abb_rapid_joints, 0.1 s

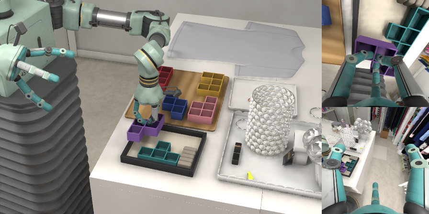R joints 6 108 38 144 -116 64 -25, 407 -266 440, 88 26 -39, 13 -93 -33, 142, tips 0 -82 147, 71 41 147, -71 41 147. L joints 82 25 -81 102 -135 117 -2, 483 75 92, 0 -4 -100, 78 -62 3, 4, tips 0 4 144, 12 -5 145, -12 -5 145. Torso joints 427. Base. Camera 1025 -1025 1059, -33 73 -59, 91 41 -1
T_ROB_R: MoveAbsJ [5.8,108.2,37.7,144.1,-116.2,64.2,-24.6], vmax, fine, tool0;
T_ROB_R: g_MoveTo 142.1;
T_ROB_R: Set_thumb [0.0,-81.8,146.7];
T_ROB_R: Set_index [70.7,40.8,146.7];
T_ROB_R: Set_middle [-70.7,40.8,146.7];
T_ROB_L: MoveAbsJ [81.9,25.2,-80.7,101.8,-134.8,116.6,-1.9], vmax, fine, tool0;
T_ROB_L: g_MoveTo 4.0;
T_ROB_L: Set_thumb [0.0,3.9,144.1];
T_ROB_L: Set_index [11.8,-5.2,145.3];
T_ROB_L: Set_middle [-12.2,-5.0,145.3];
Set_torso [426.9];
Set_base [0.0,0.0,0.0];

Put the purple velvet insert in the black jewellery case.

T_ROB_R: MoveAbsJ [5.7,108.4,37.8,144.2,-116.2,64.1,-24.3], vmax, fine, tool0;
T_ROB_L: MoveAbsJ [81.1,21.4,-81.1,99.5,-135.7,115.6,0.0], vmax, fine, tool0;
T_ROB_L: g_MoveTo 0.0;
T_ROB_L: Set_thumb [0.0,-3.1,140.1];
T_ROB_L: Set_index [-2.0,0.2,138.2];
T_ROB_L: Set_middle [2.8,0.0,138.3];
Set_base [0.0,-0.2,0.0];
